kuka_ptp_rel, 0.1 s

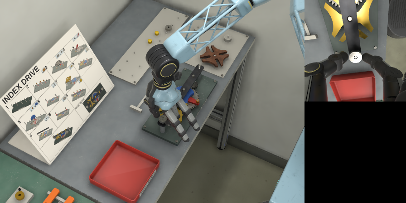R joints 44 50 72 116 -56 61 -114, 619 80 85, -2 0 -100, -99 16 2, 30, tips 0 -28 175, 30 124 157, 0 25 178, -30 125 157. Torso joints 495. Base. Camera 154 940 1371, 32 -54 -78, -86 -51 0

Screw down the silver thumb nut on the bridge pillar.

GRIP(22.7)
SET_middle({middle_x 0.0, middle_y 1.9, middle_z 0.1})
